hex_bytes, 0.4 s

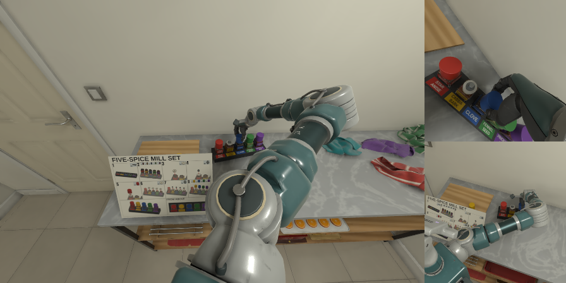R 167 585 624, 6 99 -12, -39 14 91, 36, tips 16 21 124, 23 72 126, 7 71 125, -10 43 55, -22 42 51. Base. Head -70 45. Camera 710, 0 71 71, 100 0 0

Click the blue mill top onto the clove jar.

8007BB82C7C180A7FEC90800800800800800800800800800800800800800800800800800800800800
